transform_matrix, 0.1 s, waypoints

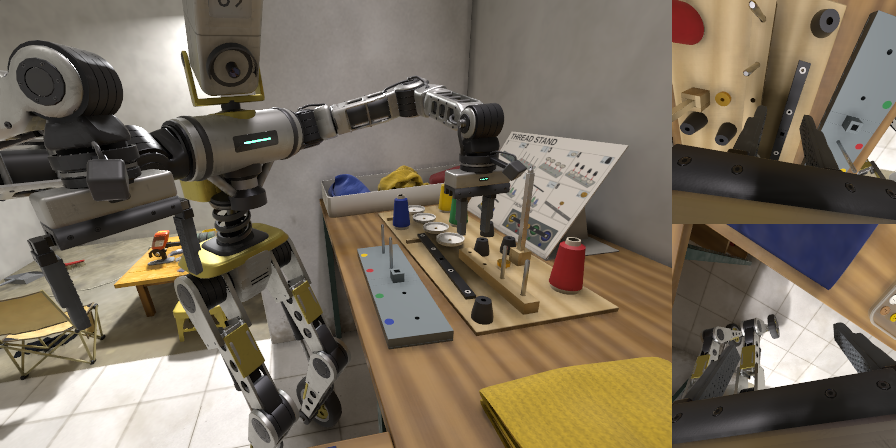R 310 -347 1037, 0 0 -100, 0 -100 0, 110. L 516 193 945, 0 0 -100, -71 -70 1, 40. Base. Camera 681 -445 1208, -60 72 -35, 79 61 -9
right matrix: 1.000 0.000 0.001 0.310 0.000 -1.000 0.000 -0.347 0.001 0.000 -1.000 1.037; gripper: 0.110
left matrix: 0.705 -0.710 -0.004 0.516 -0.710 -0.705 -0.004 0.193 -0.001 0.006 -1.000 0.945; gripper: 0.040
base: 0.000 0.000 0.000

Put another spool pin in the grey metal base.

right matrix: 1.000 0.000 0.000 0.311 0.000 -1.000 0.000 -0.347 0.000 0.000 -1.000 1.037
left matrix: 0.711 -0.703 -0.004 0.576 -0.704 -0.711 -0.004 0.207 -0.001 0.006 -1.000 0.937
